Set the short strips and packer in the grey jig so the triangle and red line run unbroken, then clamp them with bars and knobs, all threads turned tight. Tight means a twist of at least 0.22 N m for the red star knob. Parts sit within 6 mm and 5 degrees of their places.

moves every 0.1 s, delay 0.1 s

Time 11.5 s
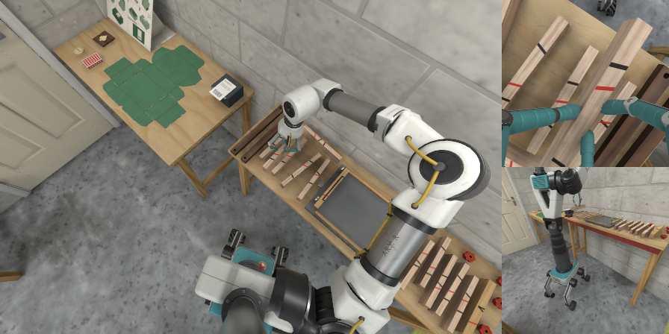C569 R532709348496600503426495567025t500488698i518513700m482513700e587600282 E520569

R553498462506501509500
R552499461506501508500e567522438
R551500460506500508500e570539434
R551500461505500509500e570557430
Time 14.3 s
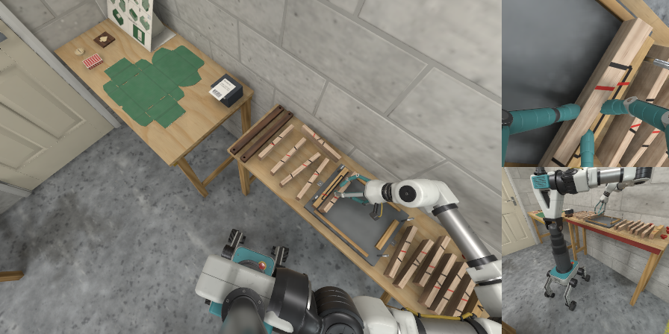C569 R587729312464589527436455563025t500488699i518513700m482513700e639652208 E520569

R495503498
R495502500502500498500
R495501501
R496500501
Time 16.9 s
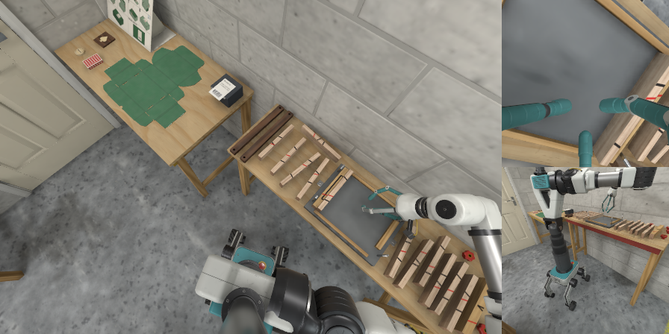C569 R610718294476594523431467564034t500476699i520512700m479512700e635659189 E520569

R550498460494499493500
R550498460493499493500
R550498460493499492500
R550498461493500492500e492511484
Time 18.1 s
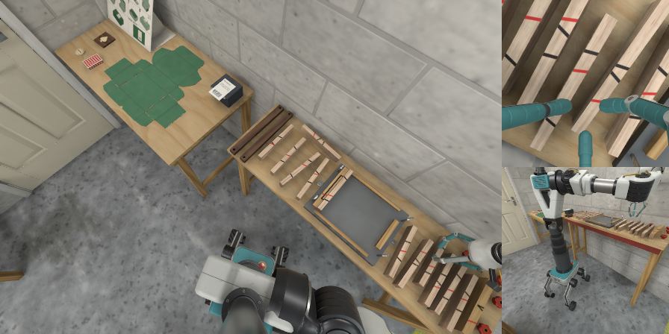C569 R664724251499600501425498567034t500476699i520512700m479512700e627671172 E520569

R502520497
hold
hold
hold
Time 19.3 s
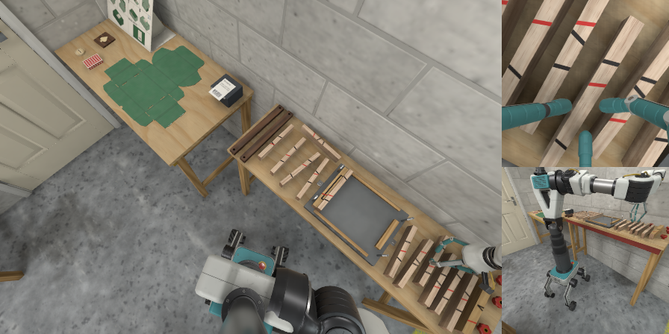C569 R666732250500600500425500567034t500476699i520512700m479512700e626671170 E520569

R497511498e499505500
R498508499
hold
hold
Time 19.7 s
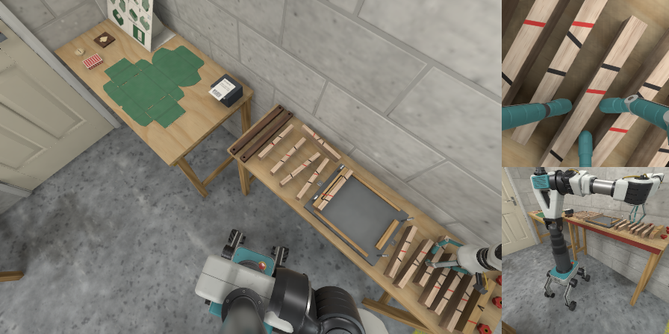C569 R665735249500600500425500567034t500476699i520512700m479512700e625673170 E520569

hold
Rt500512501i497498500m503498500
Rt500517498
Rt500519497
Rt500523493i497496500m504496500
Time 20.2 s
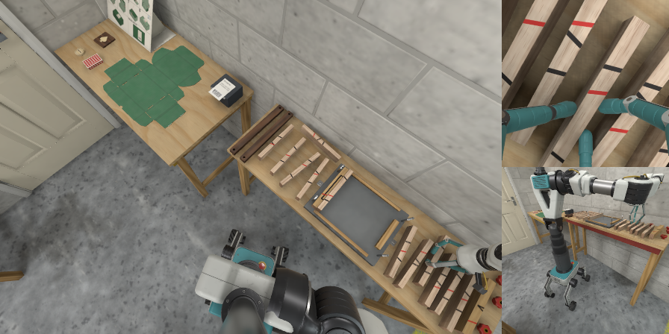C569 R665735249500600500425500567027t500486700i519513700m481513700e625673170 E520569

Rt500525491i496492499m505492499
Rt500526489i495485497m507486497
Rt500526488i494478494m508478494
Ri493474493m509473493
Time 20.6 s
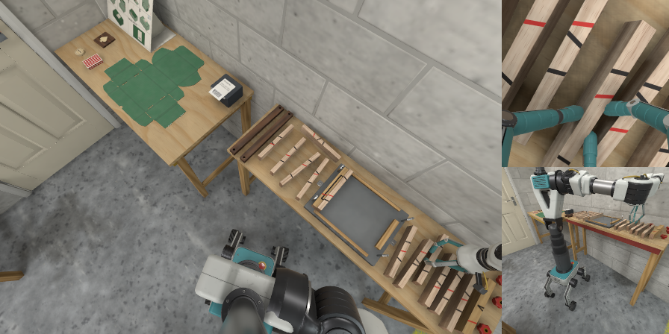C569 R665735249500600500425500567026t500492698i519517701m481517701e625673170 E520569

Ri491473492m510472492
hold
hold
hold
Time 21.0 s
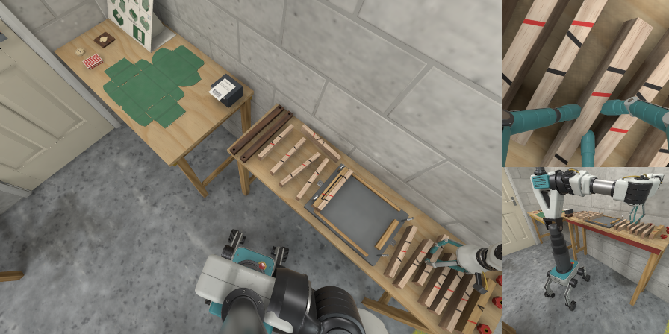C569 R665735249500600500425500567025t500488699i518513700m482513700e625673170 E520569

R498484500
R498469500
R498454500
R497447500
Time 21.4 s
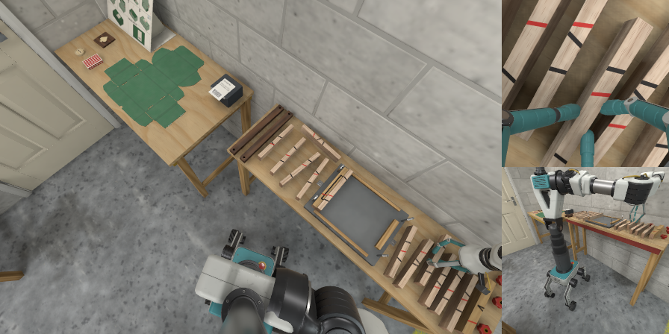C569 R665731250500600501425500567025t500488699i518513700m482513700e625672170 E520569

R493445504500500501500e508483510
R485449510501500502500e509480512
R471463521502501504500
R458479531504501506500
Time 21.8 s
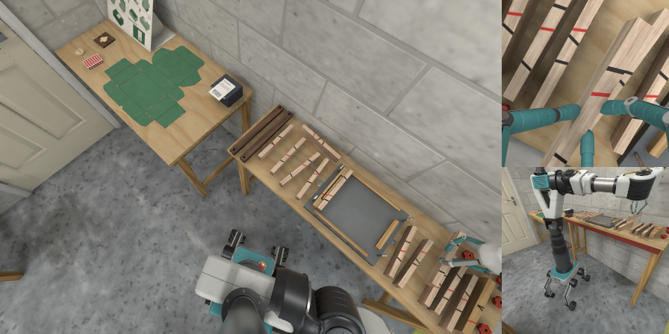C569 R662712252499600501426498567025t500488699i518513699m482513700e628666174 E520569

R450491538505501507500
R447496540505501508500
R446498540505501508500
R446499540505501509500
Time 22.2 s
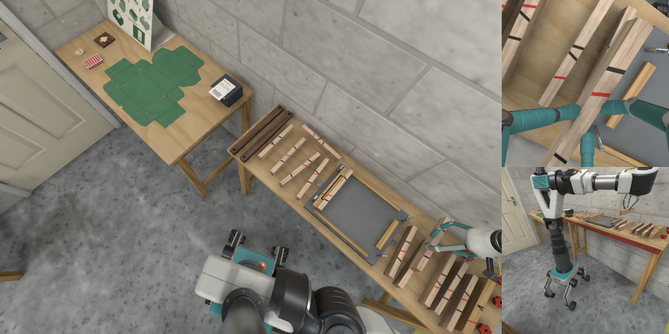C569 R645708265491599507427489567025t500488699i518513699m482513700e631662179 E520569

R446499540506501509500
R446499539506501509500
R446499539506501508500
R446499540506501508500
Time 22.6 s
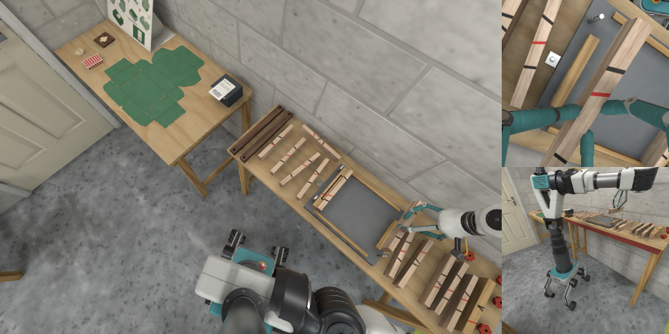C569 R628708278482598512429479567025t500488699i518513699m482513700e633660184 E520569

R446499540506501508500
R446499540506501509500
R448502538506501508500
R451508536505501508500
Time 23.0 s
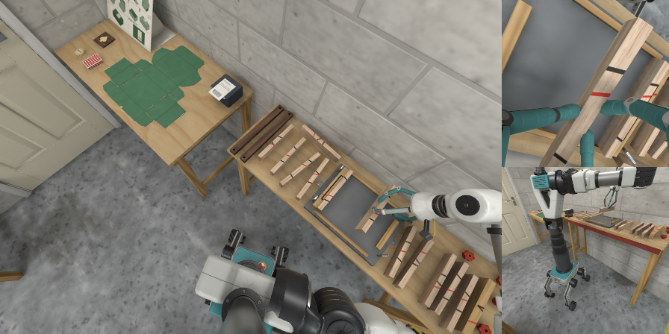C569 R606709295472594520433466566025t500488699i518513699m482513700e637656195 E520569

R460519528504500506500
R470529520503500504500e503498514
R482533512e502500508
R489530506e502501504
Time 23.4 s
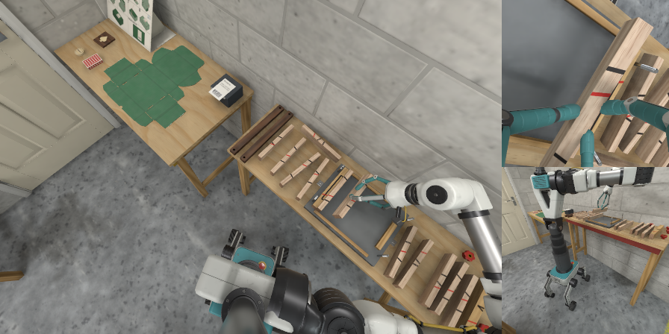C569 R594715304466591523435460565025t500488699i518513699m482513700e638655201 E520569

R494520502e500503501
Re500502498
hold
R499498499
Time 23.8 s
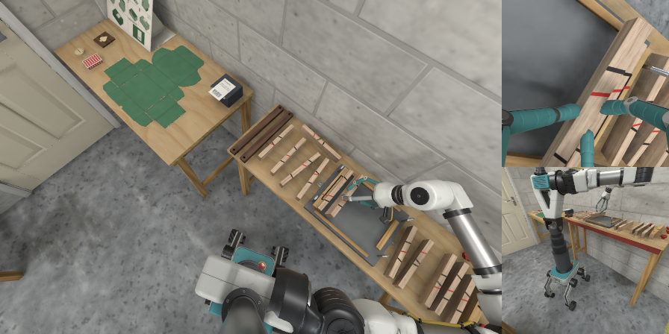C569 R591723306466591524436459565025t500488699i518513699m482513700e638655203 E520569

hold
R499500500
R497506501
R496512503500500499500
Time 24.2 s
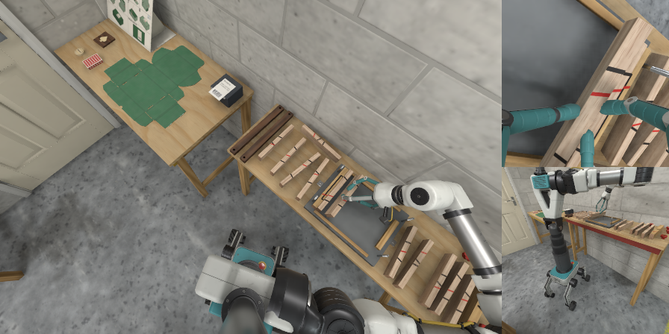C569 R591723306466591524436459565025t500488699i518513699m482513700e639655203 E520569

R496513504
R498510503
R499505503
R500502503
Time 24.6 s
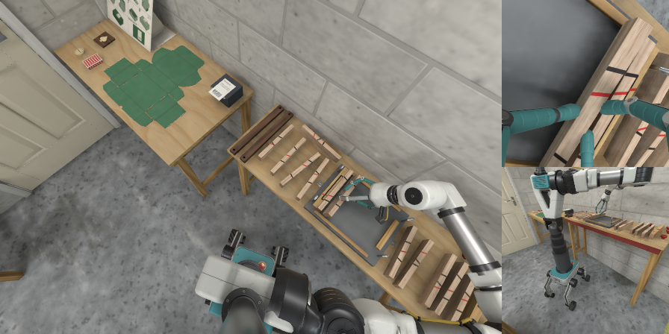C569 R591728308467591524436459565025t500488699i518513699m482513700e639655205 E520569

R499501502502500498500
R498501500503500497500
R497502498504500497500
R496503498504500497500
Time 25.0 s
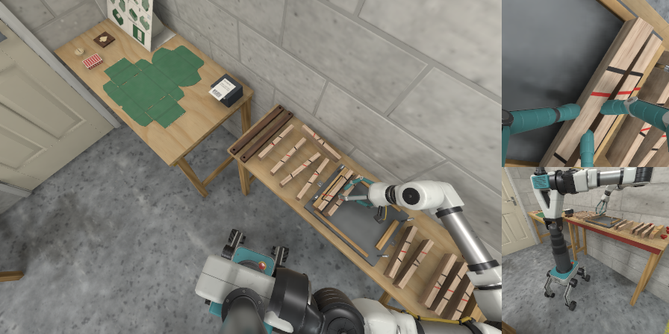C569 R591729308468591525435459564025t500488699i518513699m482513700e639655205 E520569

R495503499503500497500
R495502500
R495500500
R496500501
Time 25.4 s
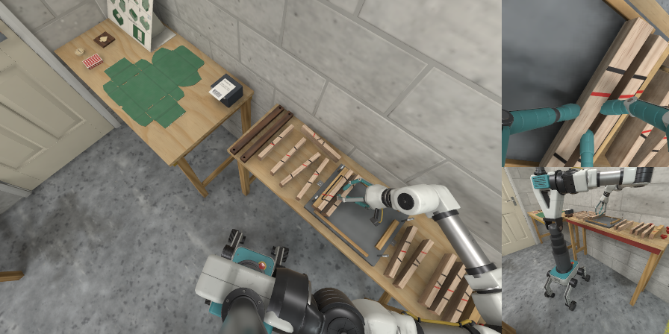C569 R590730308471591529434459563025t500488699i518513699m482513700e639656204 E520569

hold
R498500500
hold
R498499499
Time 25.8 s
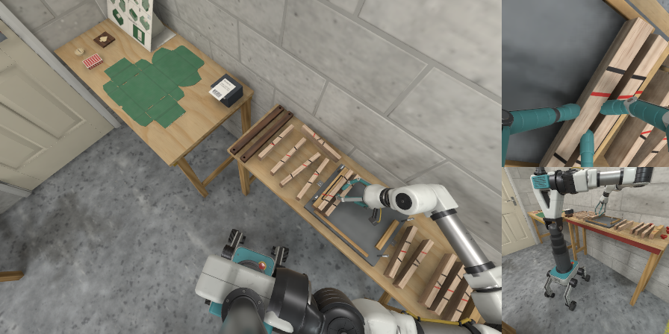C569 R590731309471591529433459563025t500488699i518513699m482513700e639656204 E520569

hold
hold
Rt500515495i500498500m501498500
Rt500501500i500500501m500500501
Rt500499500i501500500m499500500
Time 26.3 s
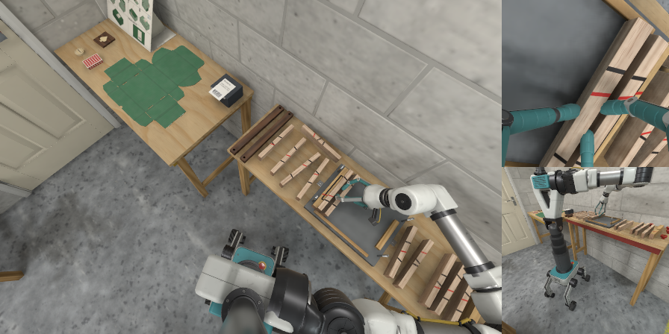C569 R589731309471591529433459563026t500489699i519515700m482515700e639656204 E520569

R499497500t500497500i501498499m499498499
Rt500498499i502499499m498499499
R499496500t500498500i503500500m497500500
R498494500t500497500i504502500m496501500
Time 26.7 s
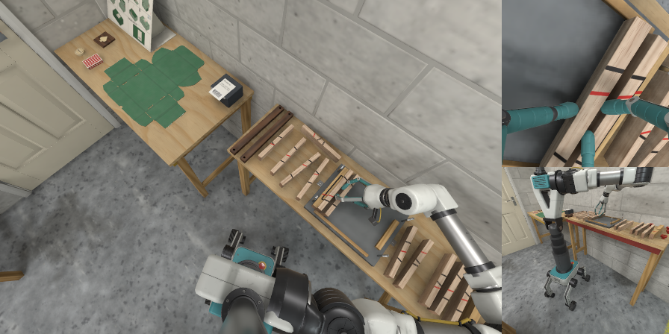C569 R590731309471591529433459563031t500484699i520514699m480515700e639656204 E520569

R498489500
R499480498500499499500t500499500i501500500
R499471498501496498500t500496500i498498500m500499500
R495469501503485494500t500495500i497497500m502498500
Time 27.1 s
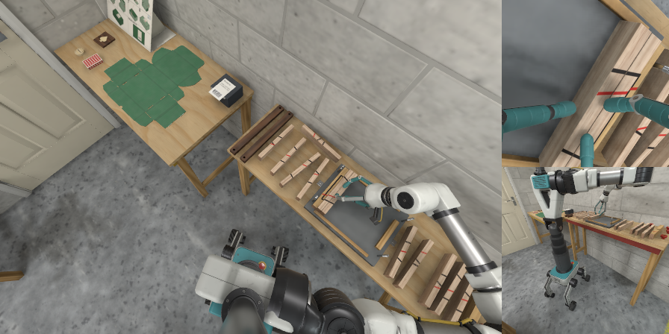C569 R589727309471591529433459562037t500482699i523516700m477515700e639655204 E520569

R488473507505473489500i498497500m503497500
R482483512506463486500i499498500e503486530
R479491515507459484500e502484537
R478496516507457484500e500485538
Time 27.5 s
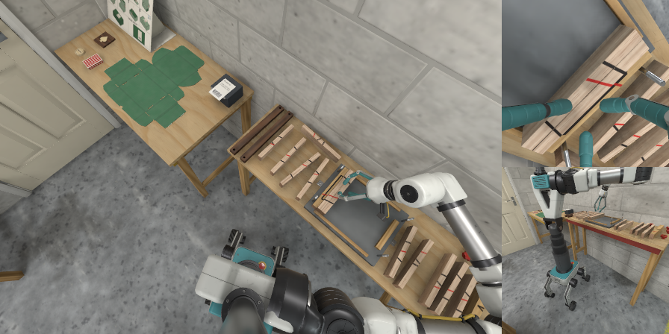C569 R586718311474593525412466534035t500477699i521512699m479513700e639651213 E520569

R477498516506457485500e499486539
R477499517506457486500
R477499517505456486500
R477499516505456487500
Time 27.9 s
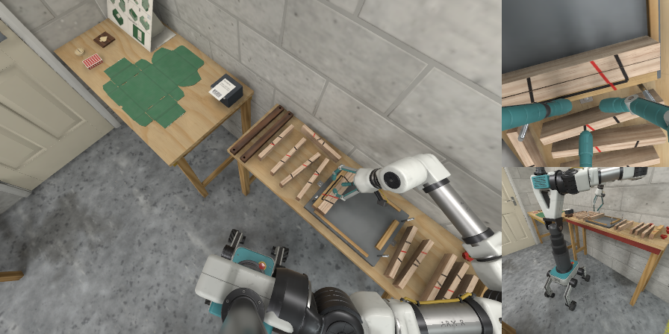C569 R580718316479596521403481488034t500477699i521512699m480512700e639646224 E520569

R477498516504456487500
R477498516503456488500e491489539
R477498516503455489500
R477499516502455489500
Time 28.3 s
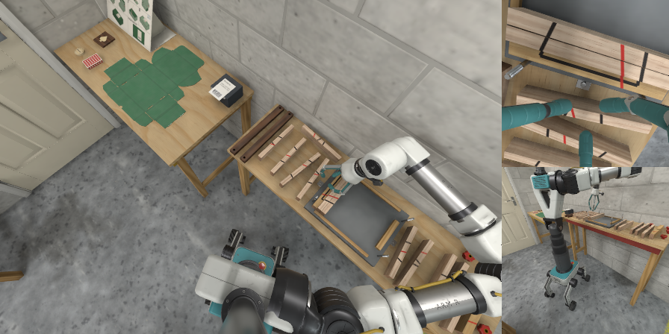C569 R572718322485598514426499433034t500477699i521512699m480512700e635641243 E520569

R477499516502455490500
R477499516501455491500
R477498517500455491500e483495537
R477498516500455492500e482494535
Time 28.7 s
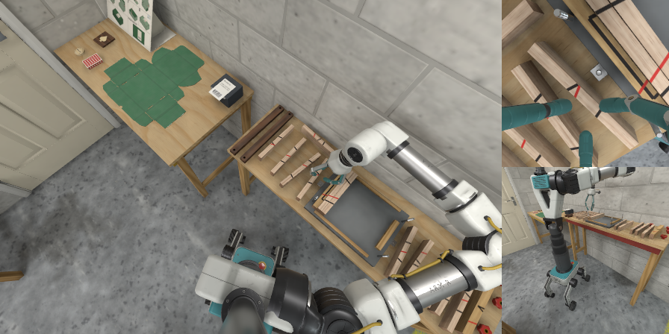C569 R565718328490599509472506404034t500477699i521512699m480512700e630639257 E520569

R477499517499455492500e480493535
R477500516498454493500
R478502516498455494500
R480511515498459495500
